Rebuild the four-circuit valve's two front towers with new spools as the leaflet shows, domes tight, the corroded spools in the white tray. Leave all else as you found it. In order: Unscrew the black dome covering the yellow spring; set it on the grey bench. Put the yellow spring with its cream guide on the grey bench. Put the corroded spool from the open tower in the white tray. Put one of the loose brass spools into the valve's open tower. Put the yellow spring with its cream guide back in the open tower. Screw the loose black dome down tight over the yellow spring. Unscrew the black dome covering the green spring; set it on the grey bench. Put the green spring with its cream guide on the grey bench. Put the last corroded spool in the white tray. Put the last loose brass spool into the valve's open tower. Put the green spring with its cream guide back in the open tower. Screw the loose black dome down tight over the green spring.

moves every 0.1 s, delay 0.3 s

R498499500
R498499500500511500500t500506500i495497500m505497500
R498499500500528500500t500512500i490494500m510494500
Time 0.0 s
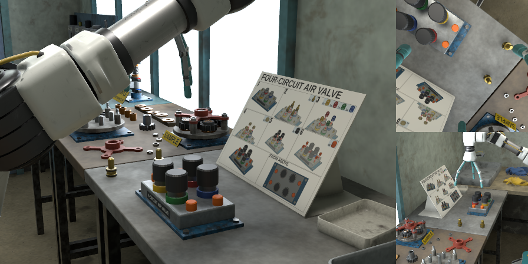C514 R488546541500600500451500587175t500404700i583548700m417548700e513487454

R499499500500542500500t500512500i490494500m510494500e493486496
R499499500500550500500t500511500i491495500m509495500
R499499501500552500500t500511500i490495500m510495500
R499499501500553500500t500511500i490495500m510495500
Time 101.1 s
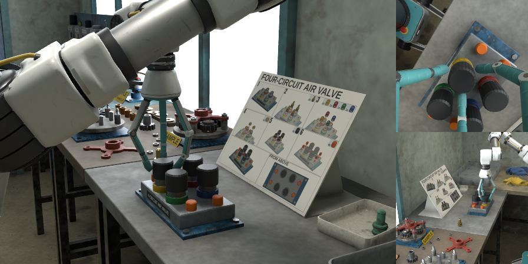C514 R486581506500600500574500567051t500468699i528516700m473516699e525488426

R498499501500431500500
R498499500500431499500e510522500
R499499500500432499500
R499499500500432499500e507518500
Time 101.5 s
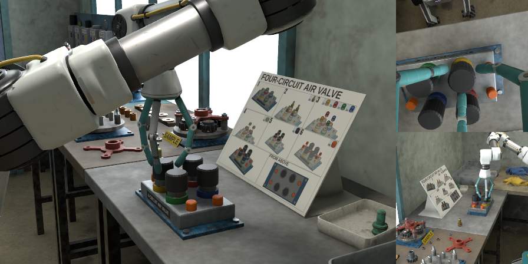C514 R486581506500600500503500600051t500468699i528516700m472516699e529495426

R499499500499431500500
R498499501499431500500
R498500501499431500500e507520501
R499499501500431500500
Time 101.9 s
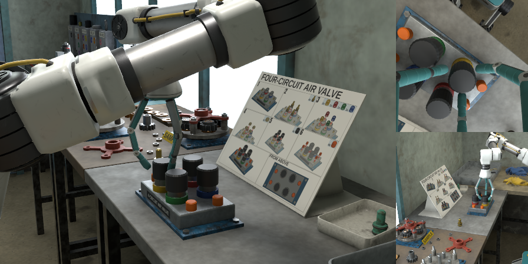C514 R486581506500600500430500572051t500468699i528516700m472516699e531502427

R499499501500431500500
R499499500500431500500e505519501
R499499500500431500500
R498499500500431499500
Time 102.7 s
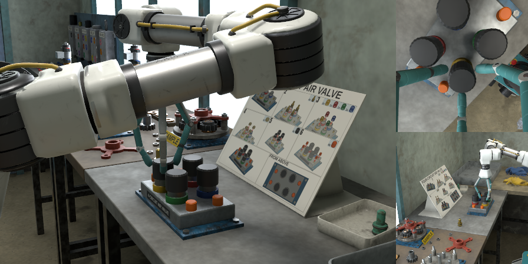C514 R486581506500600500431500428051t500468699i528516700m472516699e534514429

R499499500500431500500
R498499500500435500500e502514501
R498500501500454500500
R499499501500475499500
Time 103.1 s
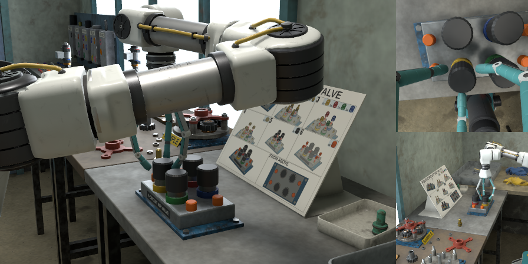C514 R486581506500600500504500400051t500468699i528516700m472516699e535519430

hold
R499499500
hold
hold
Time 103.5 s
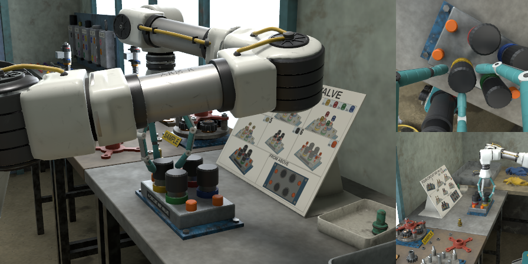C514 R486581506500600500543500410051t500468699i528516700m472516699e535521431

R498499500500501500500t500504501i495498500m504498501
R498499500500502500500m504498501
R498499500500504500500t500504500i495497500m504498500
R499499500500508500500t500503499i496498499m504498499
R499499500500526500500t500509497i489493496m511493496
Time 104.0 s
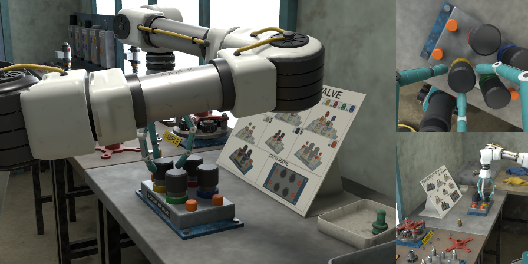C514 R486581506500600500543500410047t500470700i525515700m474515700e535521431

R499499501500546500500t500515496i481489494m518489494
R498499501500560500500t500517496i478489493m521487493e499488496
R498499501500566500500t500516496
R499499500500568500500t500515496i478490493m519486493
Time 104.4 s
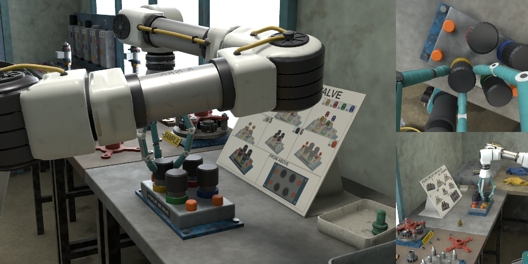C514 R486581506500600500526500403040t500473699i523512699m477514699e535520430

R499499500500569500500e498485495
R499499500500569500500m519485493
R498499500500569500500
R498499501500569500500e497483495
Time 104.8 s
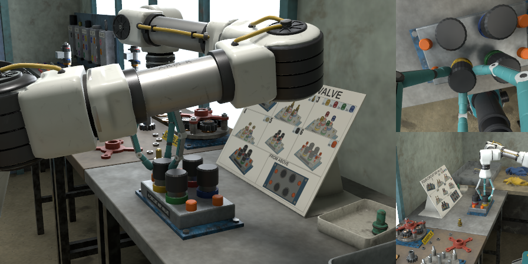C514 R486581506500600500453500412039t500474699i523512699m478514699e534515429

R499499501500569500500
R499499501500569500500
R499499500500569500500e496484495
R499499500500569500500
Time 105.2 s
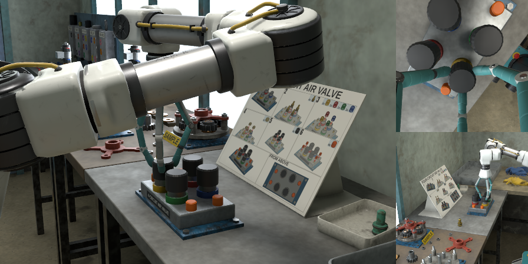C514 R486581506500600500404500472039t500474699i522512699m478514699e533509428

R499499500500569499500
R498499501500569499500e495483497
R499499501500569500500i478491493m519485493
R499499501500569500500e494480496
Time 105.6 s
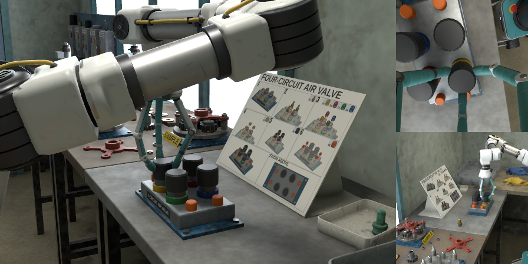C514 R486581506500600500413500550039t500474699i522512699m478514699e532504427

R499499500500569500500
R499499500500570500500
R499499500500570500500e491479496
R499499500500569500500
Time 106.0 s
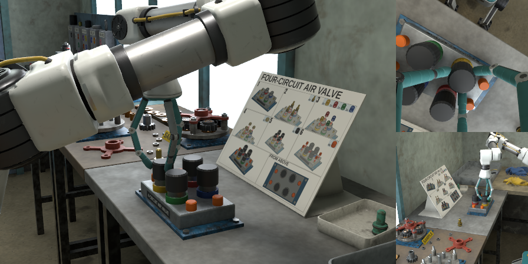C514 R486581506500600500475500597039t500474699i522513699m477513699e529497427

R499499500500569499500
R499499500500569499500e488477498
R499499500500569499500
R499499500500569500500
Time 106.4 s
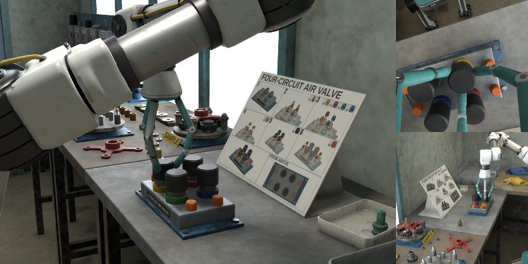C514 R486581506500600500553500585039t500474699i522513699m477513699e526490427

R499499500501569500500e485477499
R499499500501569500500
R498499500500565500500
R498499500500547500500
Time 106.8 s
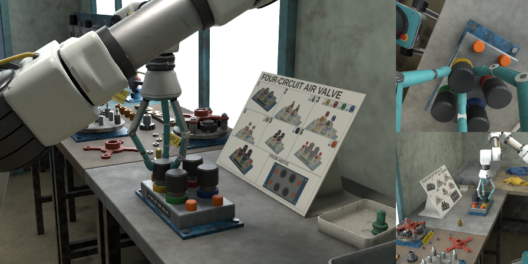C514 R486582506500600500598500521039t500474699i522513699m477513699e521482427

hold
hold
hold
hold
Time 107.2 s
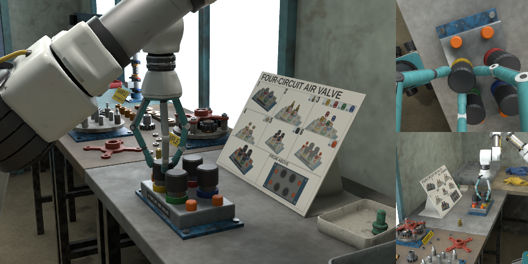C514 R486582507500600500590500456039t500474699i522513699m477513699e517476427

hold
Rt500507498i489494497m510493497
R498499500500498500500t500499500i500500501m500500501
R498499500500496500500i501501500m499500500
R499499500500492500500t500499500i501501500m499500500
R499499500500474500500t500498500i501501499m498501499e508510498
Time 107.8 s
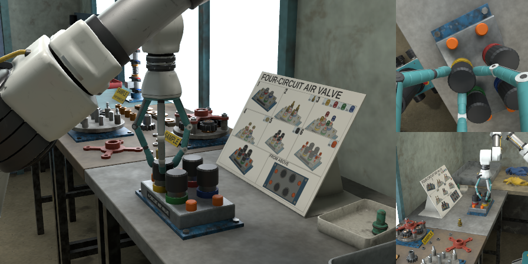C514 R486582506500600500588500453041t500473699i523514699m477514700e517476427

R499499500500454500500t500497500i502501500m498501500
R499499500500440500500t500497500m497502500
R499499501500434500500t500499500m498501500e517526500
R499499501500432499500t500499500i502501500
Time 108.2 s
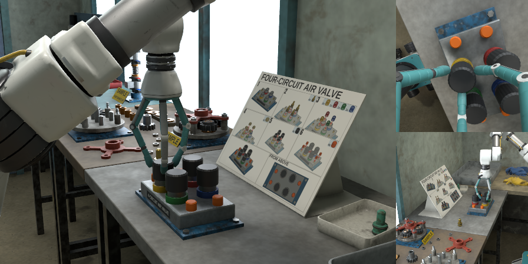C514 R486581506500600500597500477046t500471699i525515699m474515699e519478426

R499499501500431499500
R498500500500431500500t500499501i502500500e514525499
R499500500499431500500t500499501
R499499500499432500500
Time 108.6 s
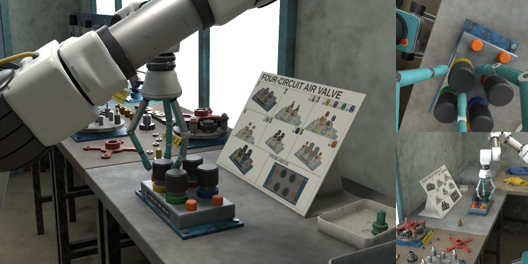C514 R486581506500600500586500552050t500469699i527516700m472516699e524486426

R499498501500432500500e510521501
R499499501500431500500
R499499500500431500500
R498500500500431500500e508521501
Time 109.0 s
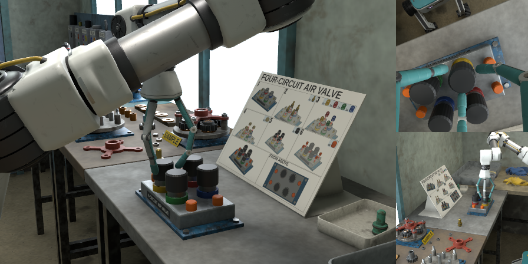C514 R486581506500600500523500597051t500468700i528516700m472516699e528494427

R498499501500431500500
R498499500500431499500
R498499501500431499500e507519500
R499500500500431500500
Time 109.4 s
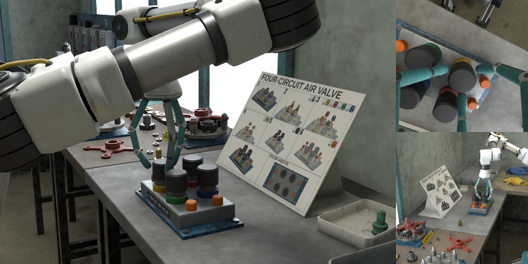C514 R486582506500600500446500584051t500468700i528516700m472516699e531501427

R499499500499431500500
R499499500499431500500e505518501
R499499501500431499500
R498499501500431500500
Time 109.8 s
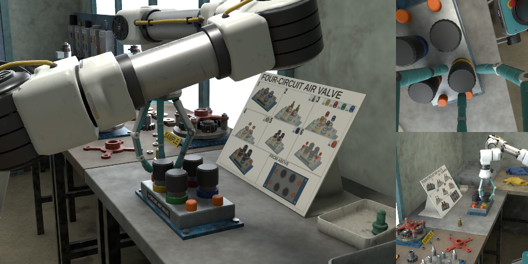C514 R486581506500600500402500520051t500468700i528516700m472516699e533507428

R498499500500431500500e504517501
R499500500500432500500
R499499500500432500500
R498499500500431500500e503517501
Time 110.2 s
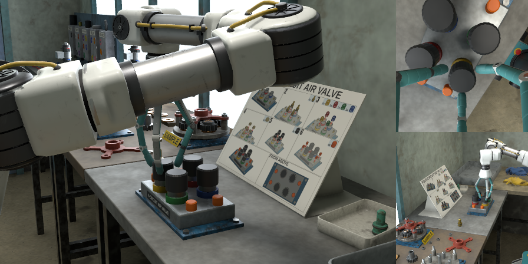C514 R486581506500600500418500443051t500468700i528516700m472516699e534513429

R499499501500431499500
R499499501500431499500
R499499500500435500500e502515501
R498500500500453500500
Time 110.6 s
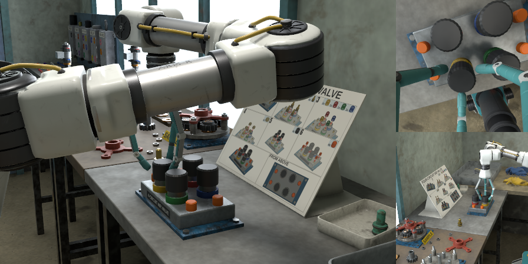C514 R486581506500600500483500401051t500468700i528516700m472516699e535518430

hold
hold
hold
hold
